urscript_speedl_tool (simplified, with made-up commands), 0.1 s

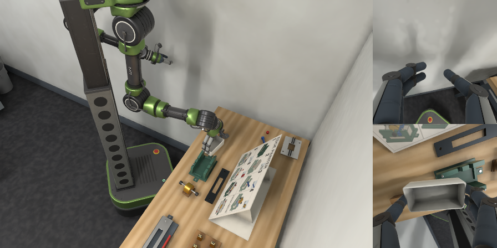R 151 1100 880, 4 100 -2, -67 1 -74, 104, tips 0 -60 146, 12 61 147, -12 61 147. L -103 999 1455, 57 57 59, 72 0 -69, 34, tips 0 26 145, 12 -25 147, -12 -25 147. Base. Camera 1229, 1 74 68, 100 -1 0

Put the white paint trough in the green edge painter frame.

right: speedl(in_tool([-0.009, 0.172, -0.037, 0.03, 0.15, -0.50]), a=5)
right: rq_move(75)
right: set_thumb([0.000, 0.000, 0.000])
right: set_index([0.000, 0.000, 0.000])
right: set_middle([0.000, 0.000, 0.000])
left: speedl(in_tool([0.000, 0.000, 0.000, 0.00, 0.00, 0.00]), a=5)
left: rq_move(186)
left: set_thumb([0.000, 0.000, 0.000])
left: set_index([0.000, 0.000, 0.000])
left: set_middle([0.000, 0.000, 0.000])
set_base([0.000, 0.000, 0.00])
